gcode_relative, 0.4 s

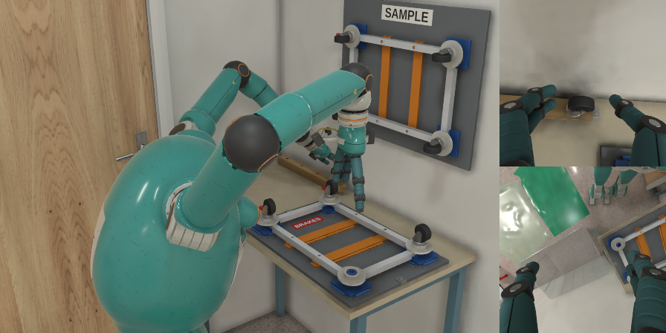R 366 -243 1191, 0 0 -100, 0 100 0, 126, tips 0 -75 146, 12 74 147, -12 74 147. L 552 580 914, 66 34 -67, 46 -89 1, 78, tips 0 48 146, 12 -47 146, -12 -47 146. Base. Camera 54 -1304 1691, 9 92 -38, 99 -11 -3

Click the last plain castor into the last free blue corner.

T2 G91 G1 X-1.0 Y1.3 Z-17.7 A0.6 B-0.4 C-0.9 S52.9
T2 M100 (thumb) 0.0 -12.5 0.0
T2 M100 (index) 0.0 14.0 0.1
T2 M100 (middle) 0.0 14.6 0.0
